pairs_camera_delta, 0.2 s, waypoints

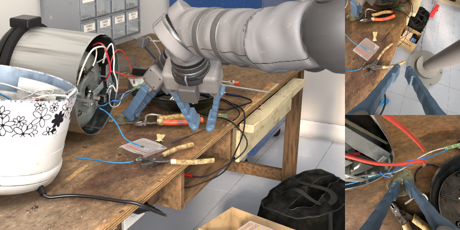R -101 -7 1452, -55 66 52, 46 -29 84, 13. L 59 13 1119, 17 59 79, 96 10 -28, 14. Camera 479, 0 -95 -32

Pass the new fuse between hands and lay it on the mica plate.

R: position x=+1 y=-1 z=-1 rotation rx=-0.1 ry=-0.1 rz=+0.0 grip=+1
